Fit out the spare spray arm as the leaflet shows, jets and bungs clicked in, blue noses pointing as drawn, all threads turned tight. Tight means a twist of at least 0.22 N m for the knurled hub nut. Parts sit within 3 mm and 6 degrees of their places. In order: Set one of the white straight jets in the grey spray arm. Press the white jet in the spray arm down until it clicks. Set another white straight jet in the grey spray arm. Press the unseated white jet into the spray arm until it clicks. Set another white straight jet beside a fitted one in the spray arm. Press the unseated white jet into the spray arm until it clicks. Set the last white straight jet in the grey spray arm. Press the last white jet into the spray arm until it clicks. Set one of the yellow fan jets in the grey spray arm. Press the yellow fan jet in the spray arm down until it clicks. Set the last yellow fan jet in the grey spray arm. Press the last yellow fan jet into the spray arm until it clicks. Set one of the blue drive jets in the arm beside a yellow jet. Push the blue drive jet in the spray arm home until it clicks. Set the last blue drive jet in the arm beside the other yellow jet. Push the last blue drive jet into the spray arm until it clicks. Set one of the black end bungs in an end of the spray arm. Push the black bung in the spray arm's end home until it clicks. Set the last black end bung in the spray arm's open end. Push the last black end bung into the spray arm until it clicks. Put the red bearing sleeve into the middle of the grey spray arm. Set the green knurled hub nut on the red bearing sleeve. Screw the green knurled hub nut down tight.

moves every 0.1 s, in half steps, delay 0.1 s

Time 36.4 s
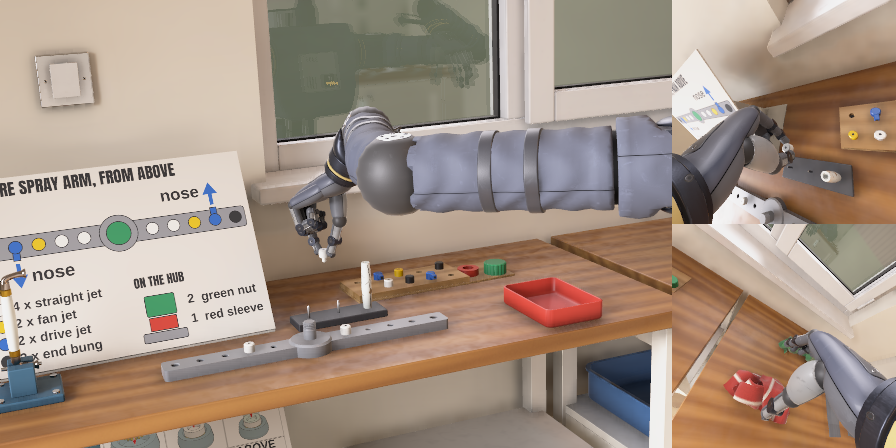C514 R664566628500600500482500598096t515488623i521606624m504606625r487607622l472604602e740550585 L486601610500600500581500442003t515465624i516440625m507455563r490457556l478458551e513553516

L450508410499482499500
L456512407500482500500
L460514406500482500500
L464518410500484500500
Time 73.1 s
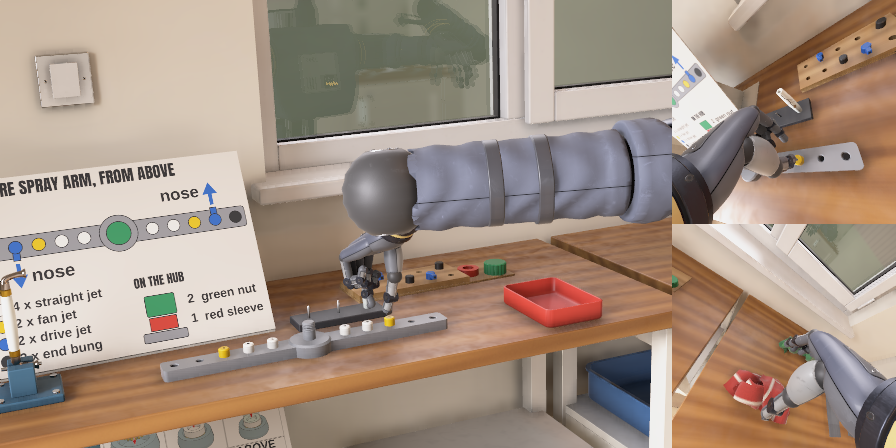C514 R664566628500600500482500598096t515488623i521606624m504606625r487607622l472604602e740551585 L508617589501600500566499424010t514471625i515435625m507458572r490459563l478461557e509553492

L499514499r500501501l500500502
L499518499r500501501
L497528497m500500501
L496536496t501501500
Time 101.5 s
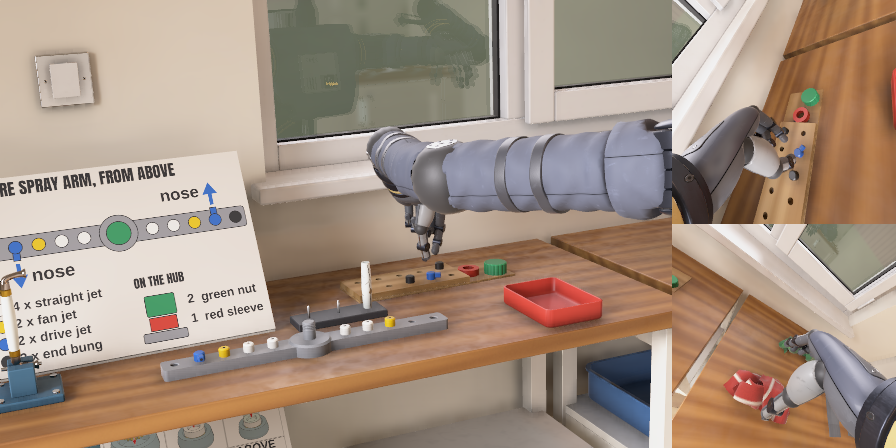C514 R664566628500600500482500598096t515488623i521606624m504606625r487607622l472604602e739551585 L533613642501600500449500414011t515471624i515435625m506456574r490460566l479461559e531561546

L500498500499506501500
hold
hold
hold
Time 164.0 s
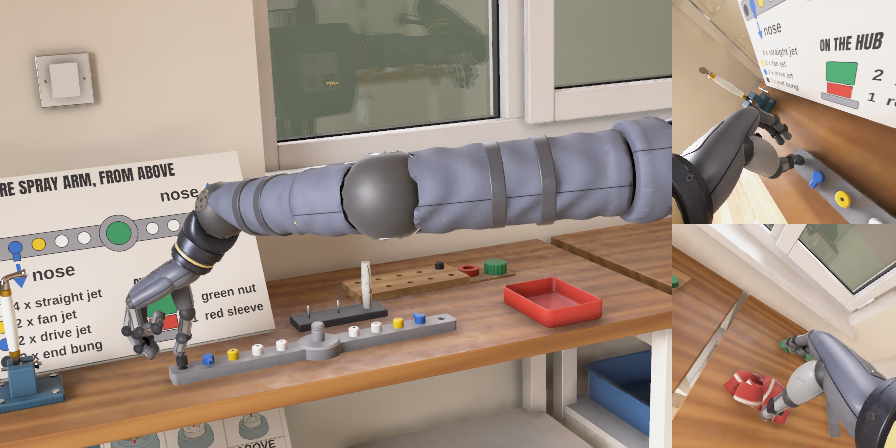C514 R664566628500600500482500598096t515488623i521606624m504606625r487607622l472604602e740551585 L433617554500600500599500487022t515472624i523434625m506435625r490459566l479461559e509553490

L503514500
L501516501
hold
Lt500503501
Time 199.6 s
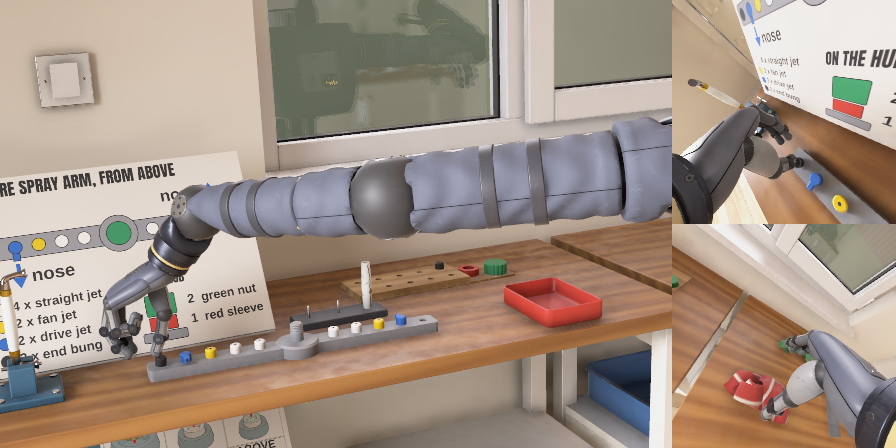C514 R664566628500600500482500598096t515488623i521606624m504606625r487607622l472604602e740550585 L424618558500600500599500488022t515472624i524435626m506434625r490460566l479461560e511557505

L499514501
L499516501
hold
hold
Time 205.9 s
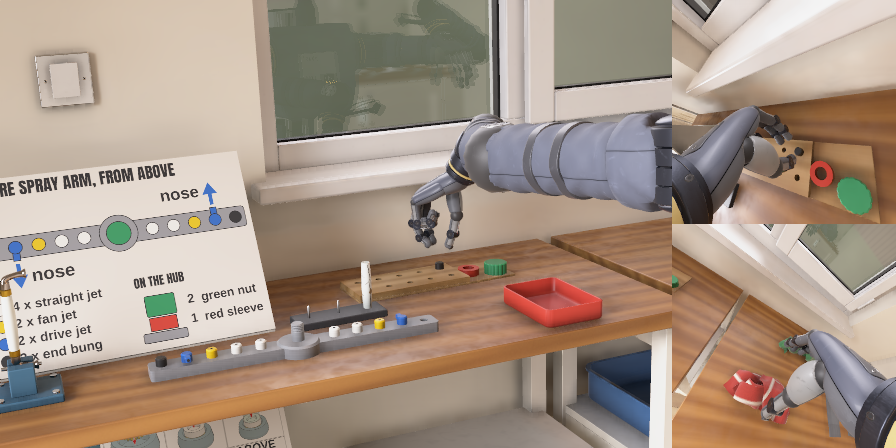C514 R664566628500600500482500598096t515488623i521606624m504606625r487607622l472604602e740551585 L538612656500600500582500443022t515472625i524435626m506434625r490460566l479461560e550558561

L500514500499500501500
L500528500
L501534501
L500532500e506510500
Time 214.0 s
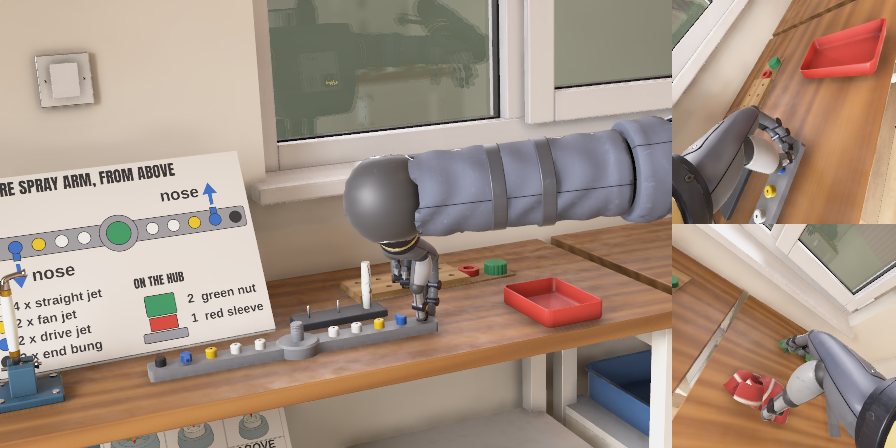C514 R664566628500600500482500598096t515488623i521606624m504606625r487607622l472604602e740550585 L525621589501600502465502406011t515466624i524441626m506439625r490457556l478459551e509554490

hold
Lt500501500i500499500m500501500
L500498500t500504500i500495500m500498500r500501502l501502503
L500488500t500505500r500502506l500502505
L500476500r500501504l500501504
L500472500499500501500m500499500r500501506l500501505
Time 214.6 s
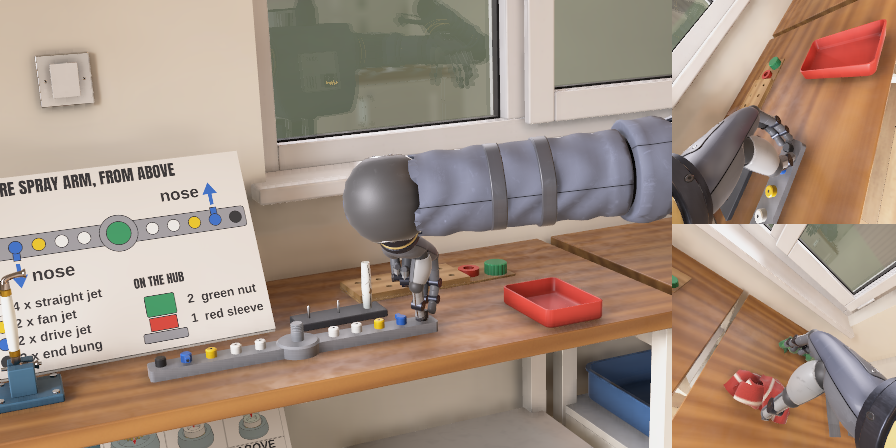C514 R664566628500600500482500598096t515488623i521606624m504606625r487607622l472604602e740550585 L525620589501600502465502406019t515470624i524436626m506436625r490459558l479460553e509554490

L501476499r500501505
L500486500499500501500l501500504
L500494500497500500500r500500502l501500502
hold
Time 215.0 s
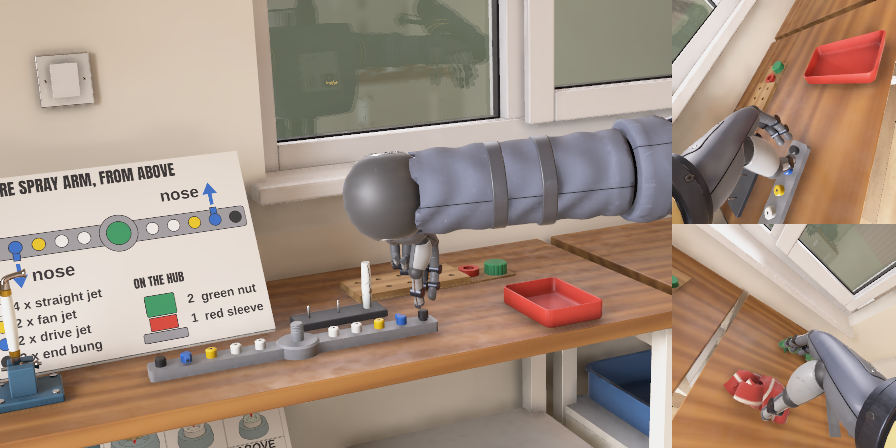C514 R664566628500600500482500598096t515488623i521606624m504606625r487607622l472604602e740550585 L525615589500600501465501406021t515471624i524435626m506435625r490460565l479461559e509553489

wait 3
L500500500
hold
hold
L503504511
L505506523e499502523
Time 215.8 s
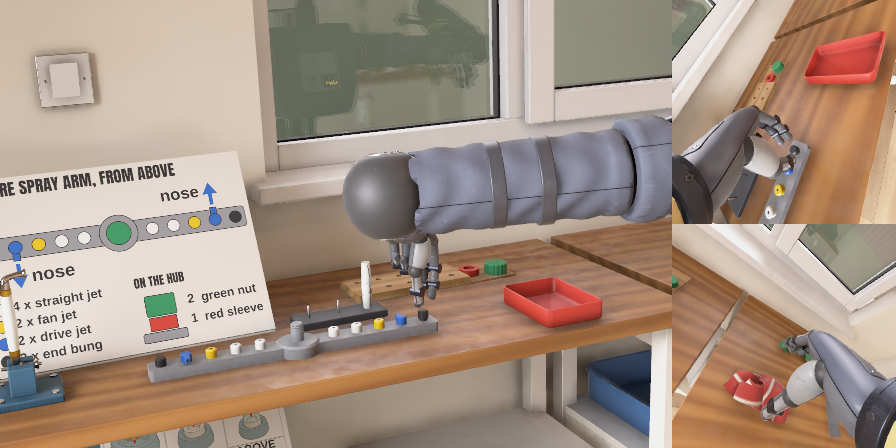C514 R664566628500600500482500598096t515488623i521606624m504606625r487607622l472604602e740550585 L525615590500600500465500406021t515471624i524435626m506435625r490460566l479461560e509553490

L504506527e501500527
L502506526
L502508514
L501510504
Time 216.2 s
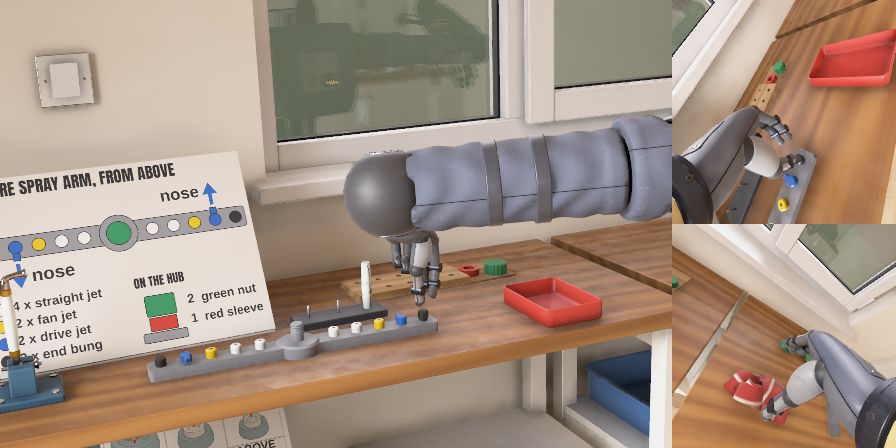C514 R664566628500600500482500598096t515488623i521606624m504606625r487607622l472604602e740550585 L526616595500600500465500406021t515471624i524435626m506435625r490460566l479461560e510554495

L500512497
L499514496
L497514497
L497518497
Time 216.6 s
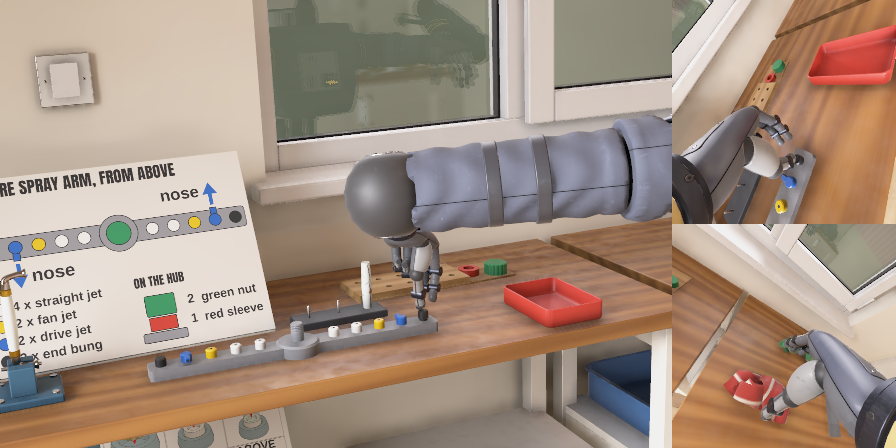C514 R664566628500600500482500598096t515488623i521606624m504606625r487607622l472604602e740550585 L526618595500600500465500406020t515470624i524435626m506435625r490460566l479461560e510554496

Lt500502501
hold
Lt500503501
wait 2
L497524497t500504501
L497530497
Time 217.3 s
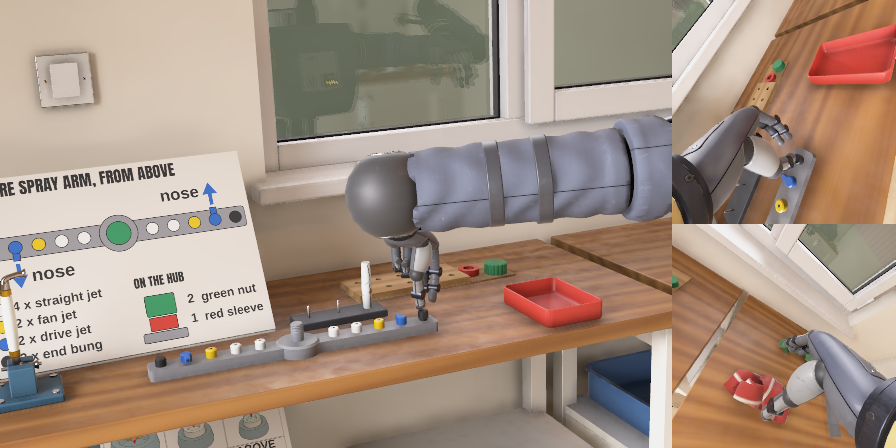C514 R664566628500600500482500598096t515488623i521606624m504606625r487607622l472604602e740550585 L525618595500600500465500406020t515470624i524435626m506435625r490460566l479461560e510555496

L499532496
L497532494t500504502
L497532494
L496532496
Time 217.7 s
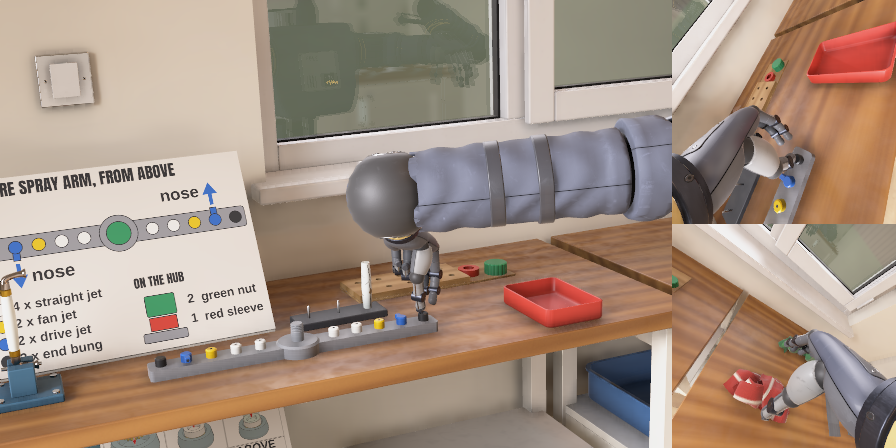C514 R664566627500600500482500598096t515488623i521606624m504606625r487607622l472604602e740550585 L525619595500600501465500406020t515470624i524435626m506435625r490460566l479461560e510555496

L496534496t500506502
hold
L497530497
L500510500t500507501
L500490503t500508501
L500484503
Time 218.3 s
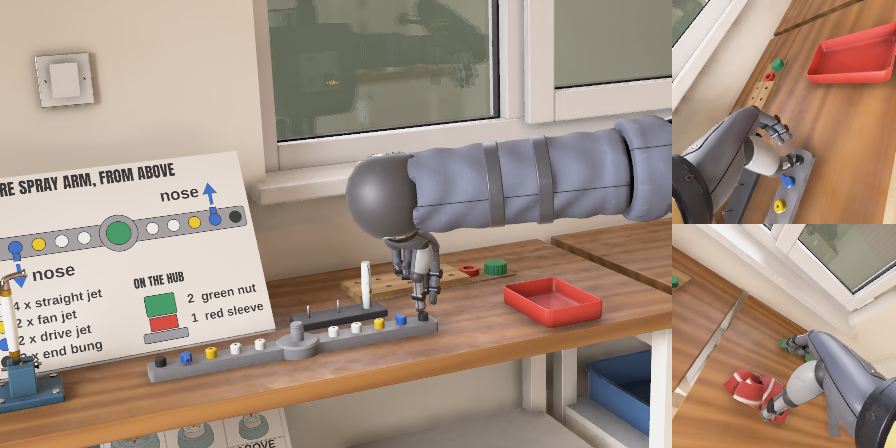C514 R664566628500600500482500598096t515488623i521606624m504606625r487607622l472604602e740551585 L526618595500600499465499406022t515472625i524435626m506435625r490460566l479461560e510555496

L500482500t500501500
Lt500496499
hold
Lt500497499
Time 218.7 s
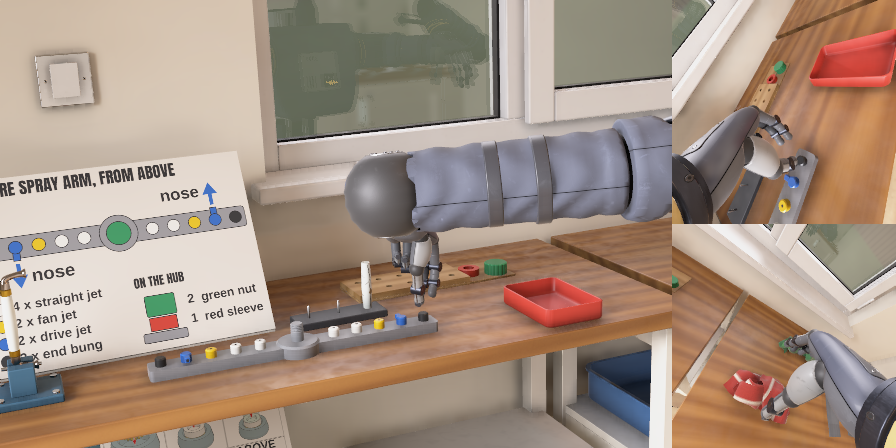C514 R664566628500600500482500598096t515488623i521606624m504606625r487607622l472604602e740550585 L526616595500600500465500406024t515474625i524435626m506435625r490460566l479461560e510554496

Lt500498500
L500496500
L501476499
L504460507500498500500
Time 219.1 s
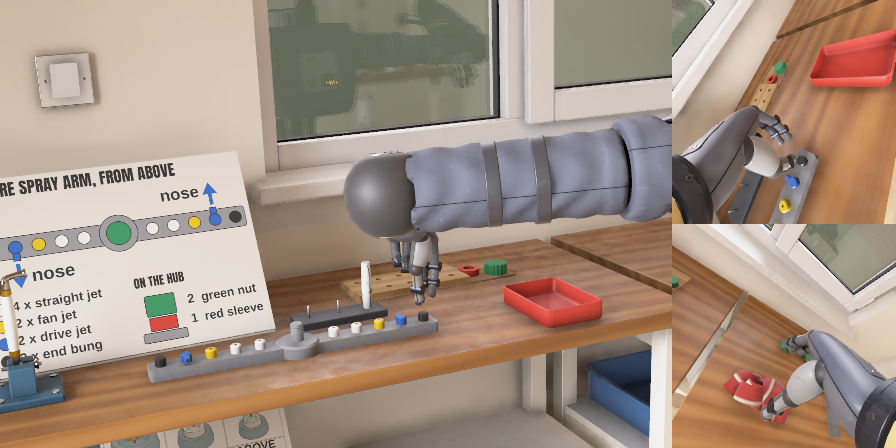C514 R664566628500600500482500598096t515488623i521606624m504606625r487607622l472604602e740550585 L525615595500600500465500406022t515472625i524435626m506435625r490460566l479461560e510554496

L517462539500488500500
L534470573500476500500
L541482593500468500500e515502588
L544492599500466500500t500504500i499496500m500496501e522500595
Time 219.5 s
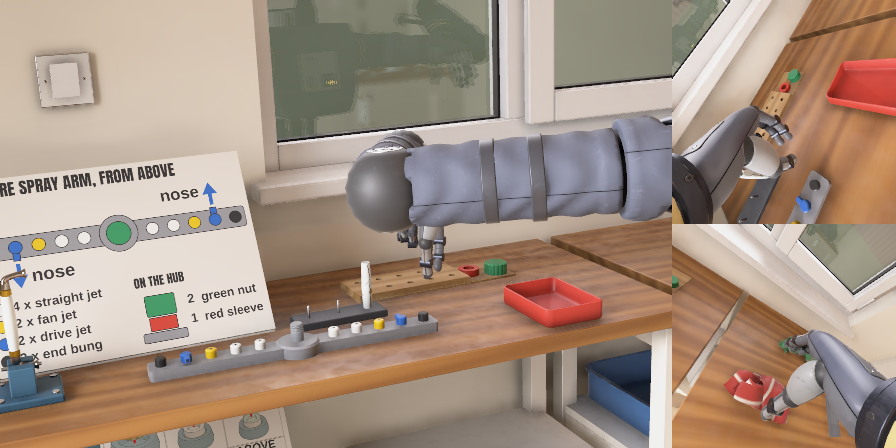C514 R664566628500600500482500598096t515488623i521606624m504606625r487607622l472604602e740550585 L530607606501600500477500403022t515472625i524435626m506435625r490460566l479461560e510554502

L544494599501464501500t500512500i499488500m500488501
L543496597501462501500t500512500i500488500m500487500
L543500597501462501500
L543504597501464501500
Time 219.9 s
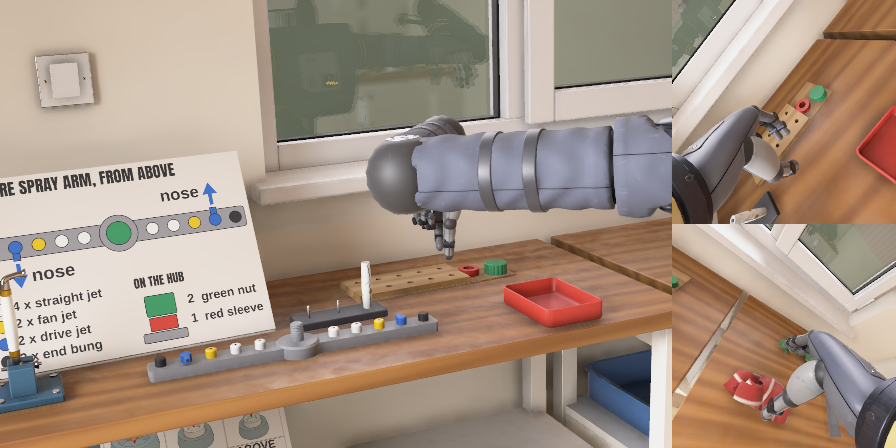C514 R664566628500600500482500598096t515488623i521606624m504606625r487607622l472604602e740551585 L539606628500600500504500400044t515482625i524424626m506423626r490460566l479461560e516555524

L541506593500466500500
L539508587500468500500t500501500
L531510573501474501500e565496574
L524512554501480501500e554498554
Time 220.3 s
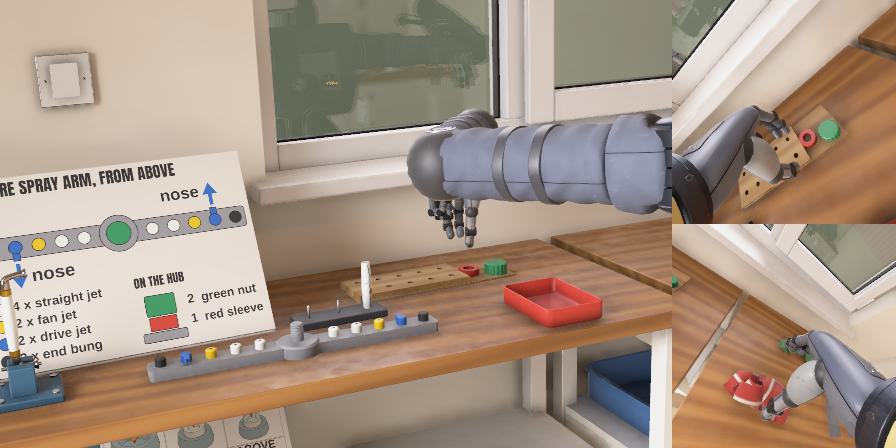C514 R664566628500600500482500598096t515488623i521606624m504606625r487607622l472604602e740551585 L548608648501600500529499404048t515484625i524422626m506421625r490460566l479461560e530556545

L515514533501488501500
L507522516500494500500
L500518506
L500514500
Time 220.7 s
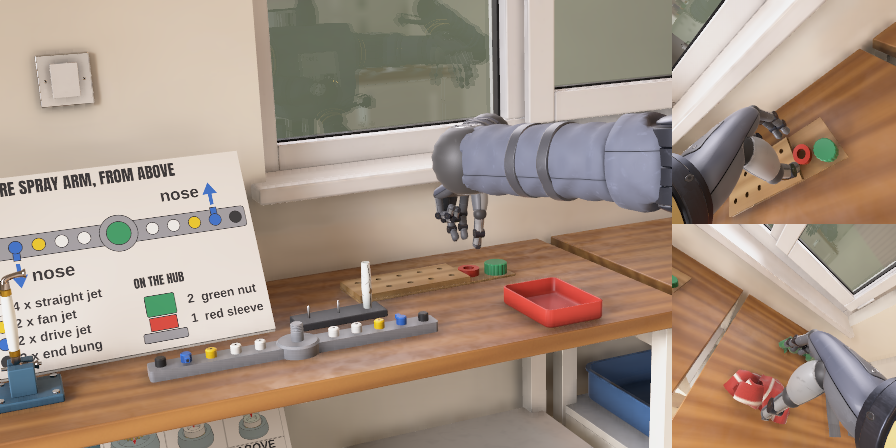C514 R664566628500600500482500598096t515488623i521606624m504606625r487607622l472604602e740550585 L551612654500600500536500407048t515485625i524422626m506421625r490460566l479461560e539557553

L499508499
hold
hold
hold
L501518499
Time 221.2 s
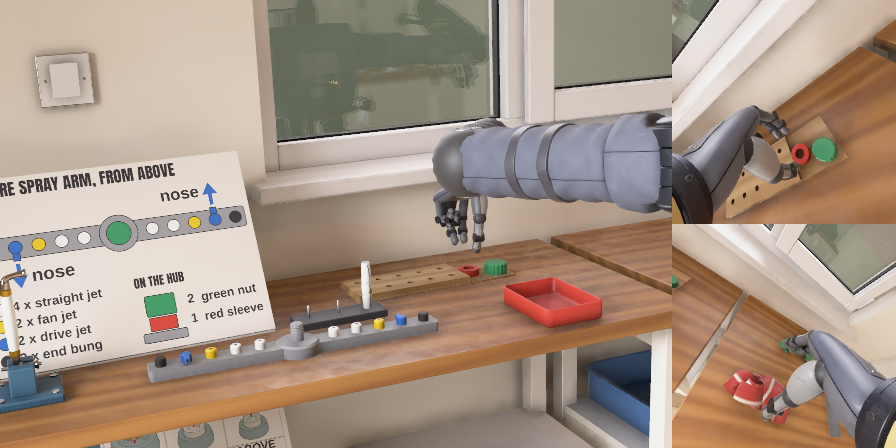C514 R664566628500600500482500598096t515488623i521606624m504606625r487607622l472604602e740550585 L551613654500600500536500407048t515485625i524422626m506421625r490460566l479461560e539558553

L500536497
L500542497
L499538499
L500532500
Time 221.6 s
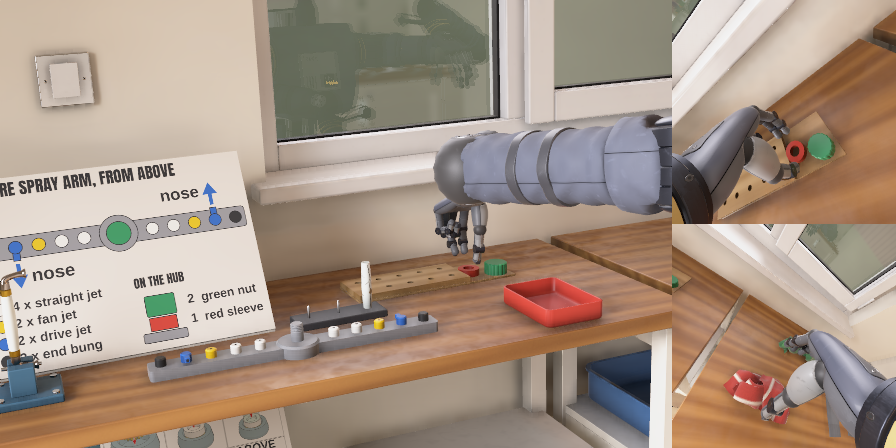C514 R664566628500600500482500598096t515488623i521606624m504606625r487607622l472604602e740550585 L550619654500600500536500407048t515485625i524422626m506421625r490460566l479461560e539561553

L501524499
L501514499
hold
hold
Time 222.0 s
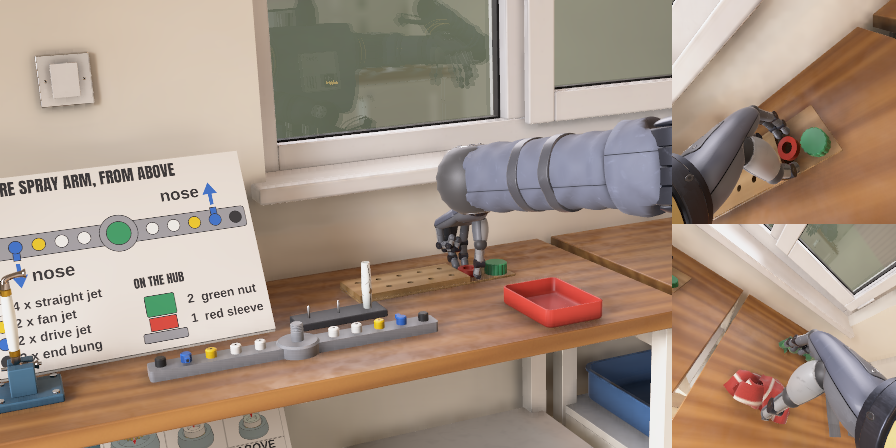C514 R664566628500600500482500598096t515488623i521606624m504606625r487607622l472604602e740550585 L551625654500600500536500407048t515485625i524422626m506421625r490460566l479461560e540563553

Lt500495500i500505500m500504500
Lt500494500i500506500m500505500
Li500506500m500505500
Lt500495500i500506500m500505500
Lt500495500i500506500m500505500
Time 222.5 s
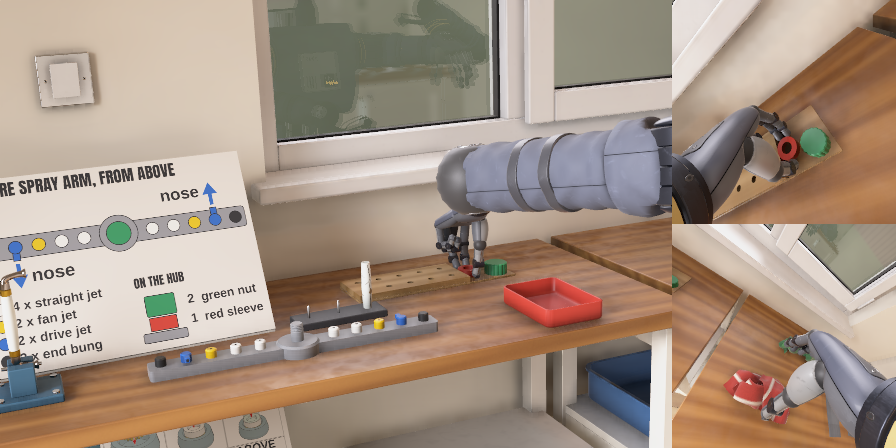C514 R664566628500600500482500598096t515488623i521606624m504606625r487607622l472604602e740550585 L551625654500600500536500407038t515480625i524428626m506426625r490460566l479461560e540563553

Lt500495500i500506500m500505500
Lt500500499i500501499m500505500
Lt500495499i499503499m500501500
Lt501489498i499505499m500501499r500500499l500499498
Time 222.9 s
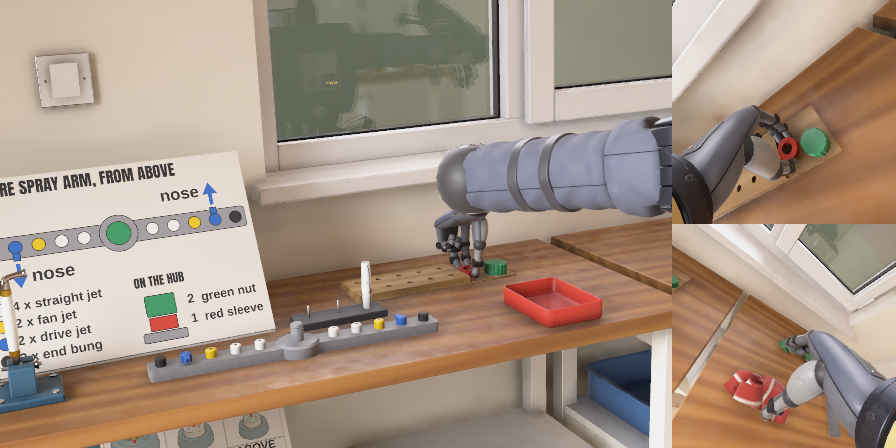C514 R664566628500600500482500598096t515488623i521606624m504606625r487607622l472604602e740550585 L551624654500600500536500407033t515479625i524431626m506431626r490460566l479461560e540563553

Lt501486497i499506499m500502498r500500497l500500497
L500496500m500504498l501500497
L500478500t501489498i499508499r500500497l501500497
L500454500i499508498m500505499r500500497
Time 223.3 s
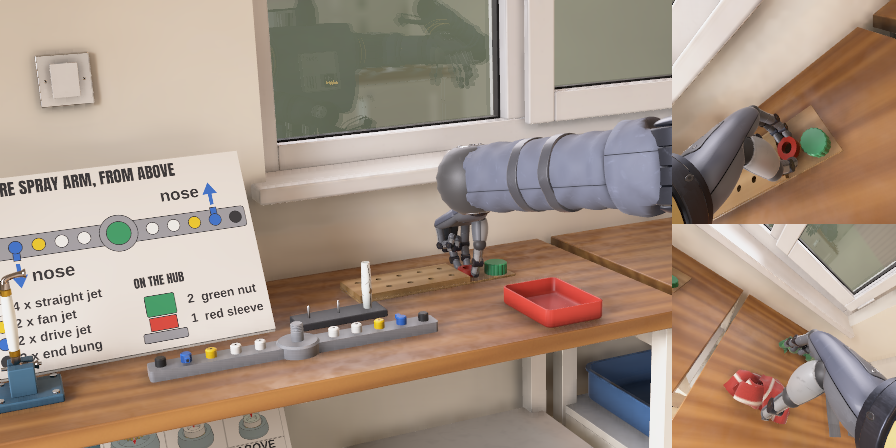C514 R664566628500600500482500598096t515488623i521606624m504606625r487607622l472604602e740551585 L551624654500600500536500407031t515476624i524431626m506430625r490460563l479461557e540563553

L499426496r500500497l500500498e489462500
L495410489500498500500t501488498r500500497l500500498e482454492
L477416464500494500500t501487497l500500498e463460472
L459434440500494500500r500499497l500499498e443472446
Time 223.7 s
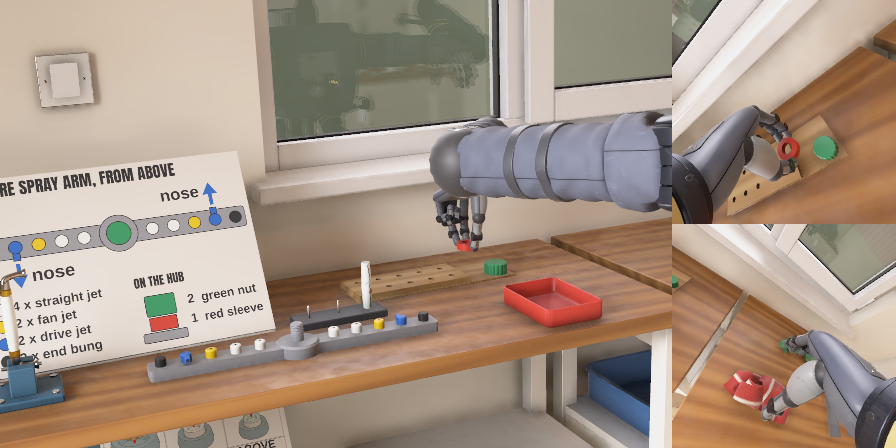C514 R664566628500600500482500598096t515488623i521606624m504606625r487607622l472604602e740550585 L550610653500600500537500407031t515477625i524432626m506431625r490460560l479461554e537556552

L444452424500494500500e437480433
L440466416500494500500l500499499e437486422
L439476415499496499500r499499499l500499499e443488419
L434482416497496500500e448490414
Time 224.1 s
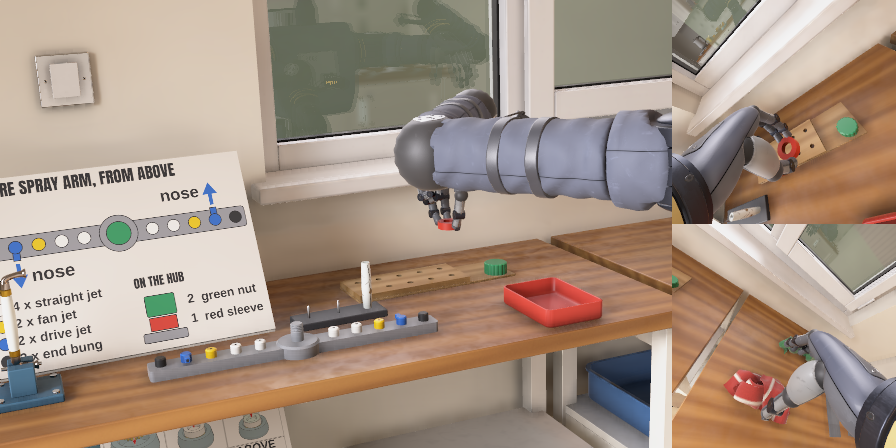C514 R664566628500600500482500598096t515488623i521606624m504606625r487607622l472604602e740550585 L539598638500600501541501409031t515477624i524431626m506430625r491459557l479460552e524551538

L431486416
L430490418499496499500m500505498r500498499l500499499
L430494420
L430498420500498500500
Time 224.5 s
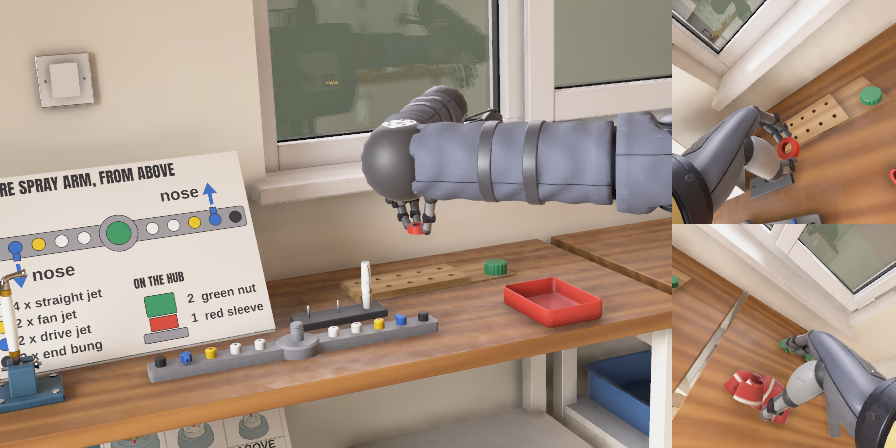C514 R664566628500600500482500598096t515488623i521606624m504606625r487607622l472604602e740551585 L525595619500600500544500410031t515477624i524431626m506431625r490458556l478459551e514550519

L428502422500498500500
L426504422499496499500
L426508425
L424512426499498501500
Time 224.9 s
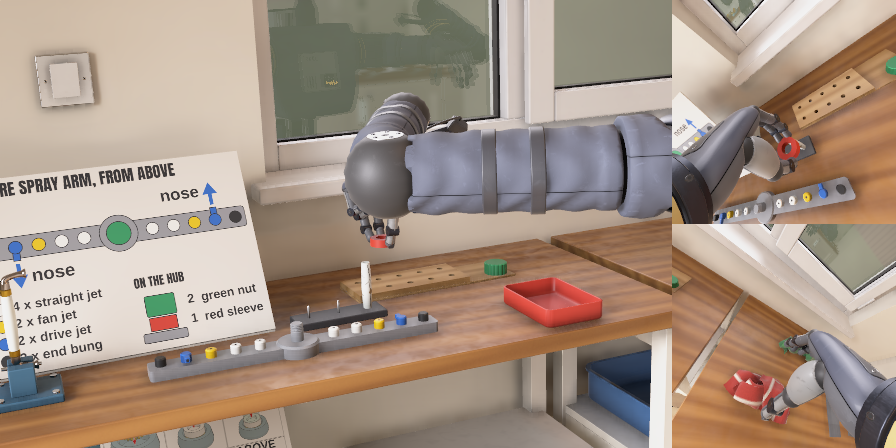C514 R664566628500600500482500598096t515488623i521606624m504606625r487607622l472604602e740550585 L509595601500600500546500411031t515477624i524431626m506431625r490457556l478458550e510550499

L424518429499498501500
L424522432500498500500
L427526437500498500500
L434530442
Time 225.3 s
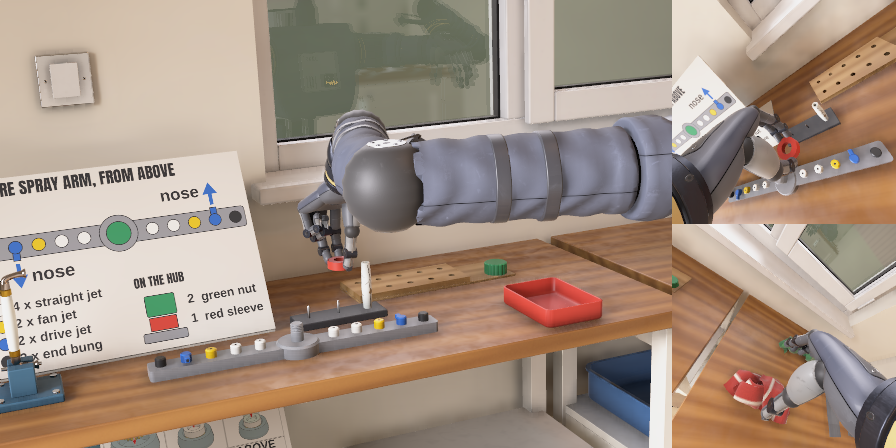C514 R664566628500600500482500598096t515488623i521606624m504606625r487607622l472604602e740550585 L492598585500600500547500412031t515477624i524431626m506431625r490457556l478458550e510550484

L446530455500498500500
L458530468
L474526481
L485524487
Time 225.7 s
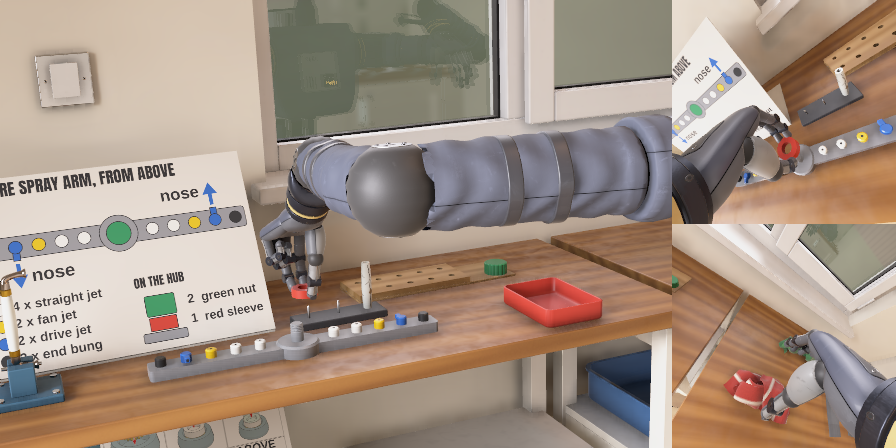C514 R664566628500600500482500598096t515488623i521606624m504606625r487607622l472604602e740550585 L480605575500600500548500412031t515477624i524431626m506431625r490457556l478458550e511549476

L492518494
L497512497
L500506500
hold
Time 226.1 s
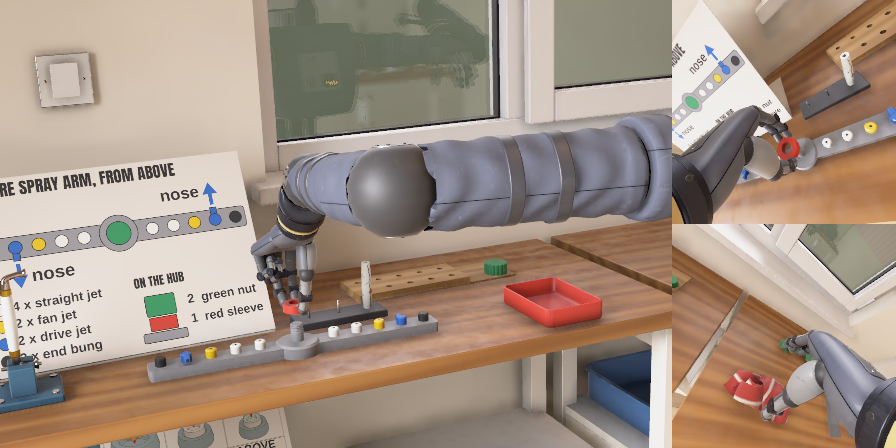C514 R664566628500600500482500598096t515488623i521606624m504606625r487607622l472604602e740550585 L478609573500600500548500412031t515477624i524431626m506431625r490457556l478458550e511549476

hold
hold
L500510500
L500520503
L498524504
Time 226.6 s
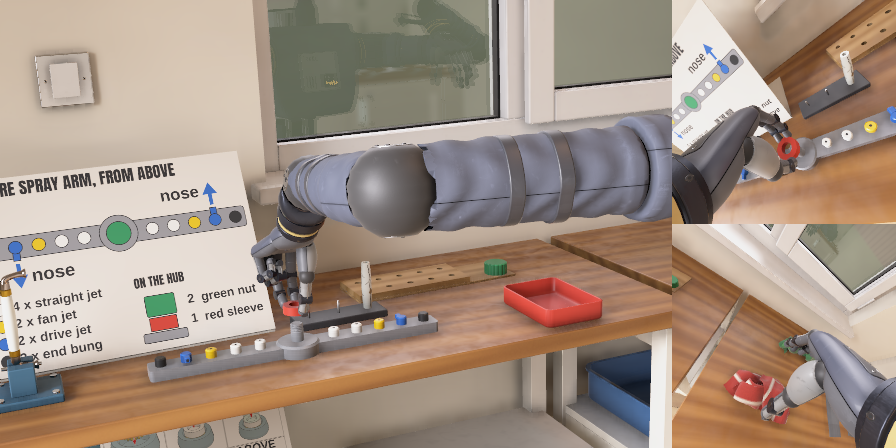C514 R664566628500600500482500598096t515488623i521606624m504606625r487607622l472604602e740550585 L478610573500600500548500412031t515477624i524431626m506431625r490457556l478458550e511549476

L499526501
L500526500
L501526499
L500524500
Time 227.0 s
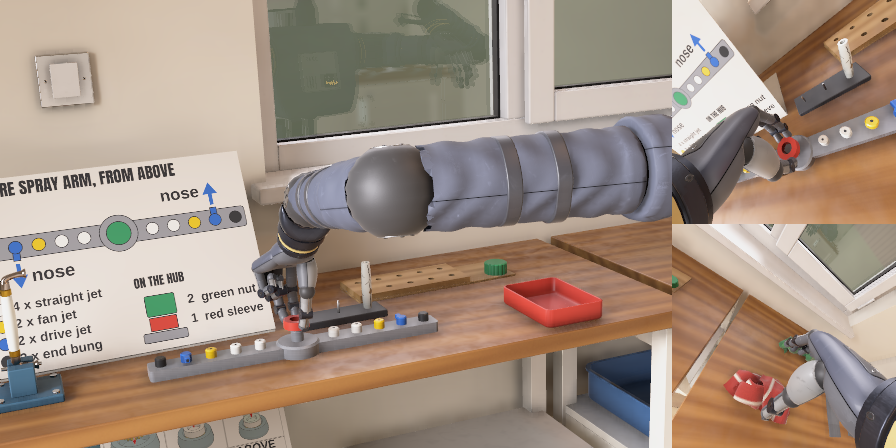C514 R664566628500600500482500598096t515488623i521606624m504606625r487607622l472604602e740550585 L478616574500600500548500412031t515477624i524431626m506431625r490457556l478458550e510550477

L500524500
L500514500
hold
hold
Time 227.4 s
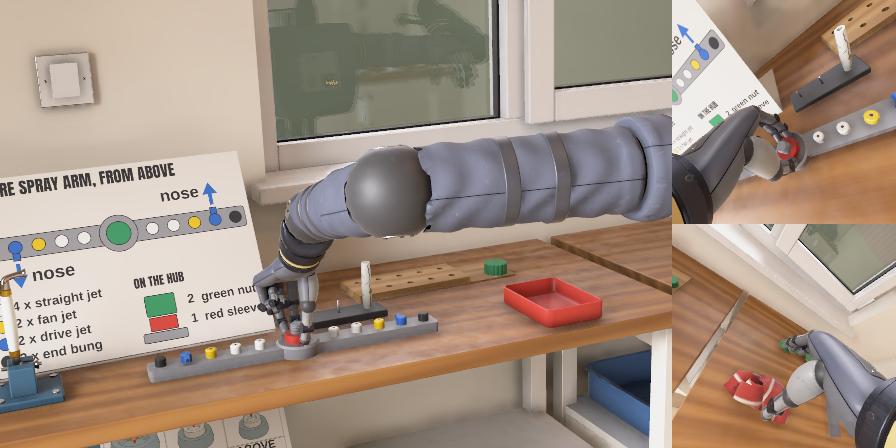C514 R664566628500600500482500598096t515488623i521606624m504606625r487607622l472604602e740550585 L478621574500600500548500412031t515477624i524432626m506431625r490457556l478458550e510550478

Lt501493499i499504499m500502499
Lt500501500i500501500m500501500
Lt500502500i500499500m500499500
Lt500502500i500497500m500497500
Lt500503500i500496500m500496500
Lt500506500i500491500m500493500r500501502l500501501
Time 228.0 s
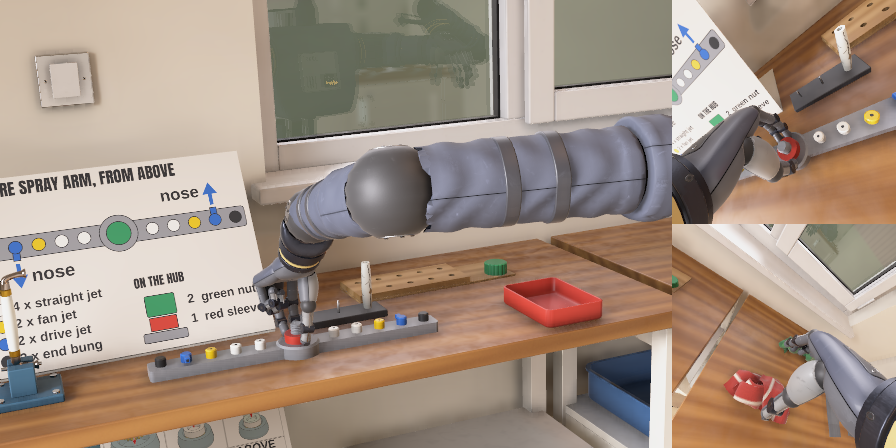C514 R664566628500600500482500598096t515488623i521606624m504606625r487607622l472604602e740550585 L478621574500600500548500412035t515480624i524430626m506429625r490457556l478458550e510550478

Lt500504500i500491500m500495500r500504504l501502505
Lr500501505l500501504
Li499499500r500501503l500500504
Li500502500r500499504l501501504
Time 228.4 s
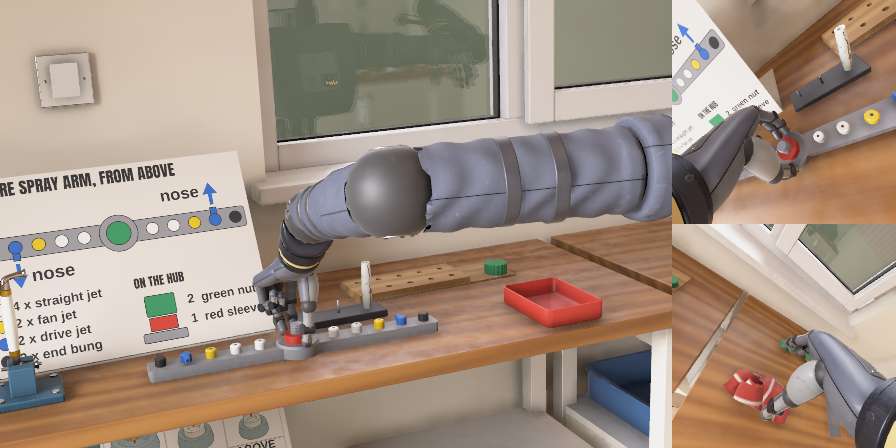C514 R664566628500600500482500598096t515488623i521606624m504606625r487607622l472604602e740550585 L477621574500600500548500412047t515484624i524420626m506423625r490460560l478460554e510550478

L501488501i500502500
L501466501r500499503l501501503
L500452500r500500502
L501450499
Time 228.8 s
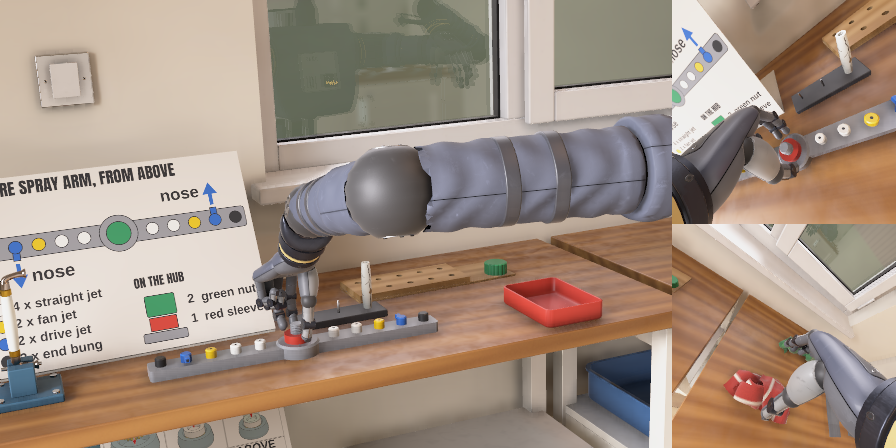C514 R664566628500600500482500598096t515488623i521606624m504606625r487607622l472604602e740550585 L478617574500600500548500412047t515484624i524422626m506423625r490459564l479461558e510550478

L501462499r500501501
L499482499r500501501
hold
hold
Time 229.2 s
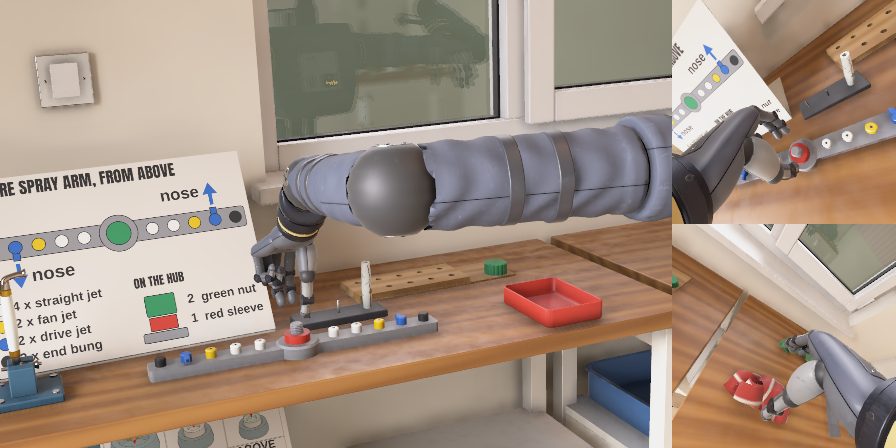C514 R664566628500600500482500598096t515488623i521606624m504606625r487607622l472604602e740550585 L478610574500600500548500412047t515484624i524422626m506423625r490459565l479461559e511549476

hold
L521496508t500502500i500499500m500498501
L545490515
L571490529m500498500
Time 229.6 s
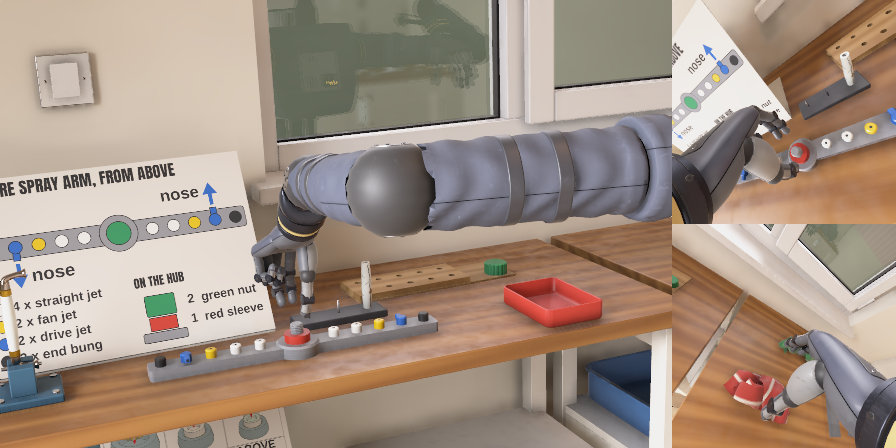C514 R664566628500600500482500598096t515488623i521606624m504606625r487607622l472604602e740550585 L479609574500600500548500412047t515484624i524422626m506422625r490460566l479461559e511549476

L588490540500498500500
L595492551
L595494556
Re501500501 L592496559500498500500e497506564
